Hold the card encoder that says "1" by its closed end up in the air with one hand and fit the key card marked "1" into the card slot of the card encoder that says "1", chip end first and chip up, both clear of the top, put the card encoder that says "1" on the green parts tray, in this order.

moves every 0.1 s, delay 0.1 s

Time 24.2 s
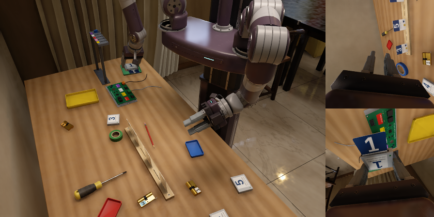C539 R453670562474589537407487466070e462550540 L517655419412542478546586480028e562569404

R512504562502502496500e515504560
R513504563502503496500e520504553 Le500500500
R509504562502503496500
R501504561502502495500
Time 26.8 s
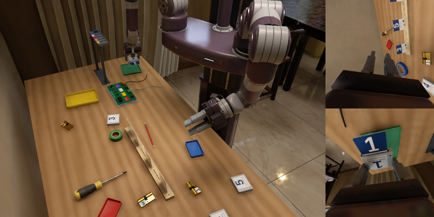C539 R447696626488591541404500472070e465575589 L517655419412542478546586479028e563569404

R487525515
R491521509 L501500499
R496518505
R499515501
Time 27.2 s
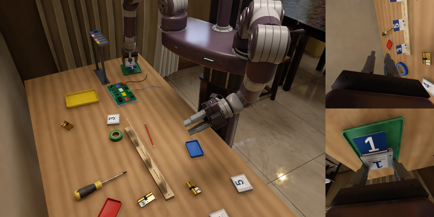C539 R442707632488591541404500472070e462588593 L517655419412542478546586479028e563569404

R500511500
R501507500
R501504499
hold
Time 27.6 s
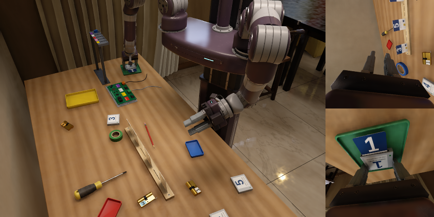C539 R442712632488590541404500472070e462594593 L517655419412542478546586479028e563569404

R501500499
hold
R501500499499500500513
hold
R501498499500500500500
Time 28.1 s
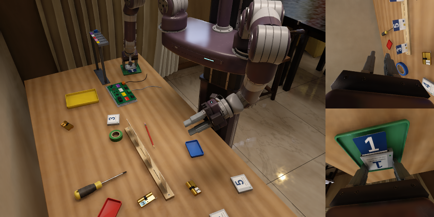C539 R442712632488590541404500472071e462594593 L517655419412542478546586479028e563569404

R501493500
R501488499
R502480497
R503473496
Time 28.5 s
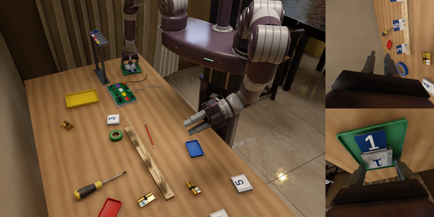C539 R442710632488590541404500472083e462591593 L517655419412542478546586479028e563569404

R505470493500500500503
R508469490500500500507
R511468486
R514467483500500499504
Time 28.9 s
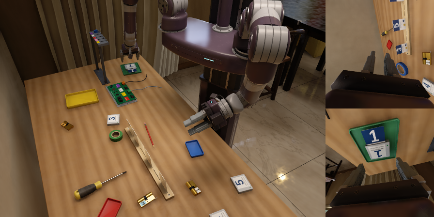C539 R444697629487590541404499472090e463579591 L517655419412542478546586479028e563569404

R513470484
R511476487
R508484492
R504490496
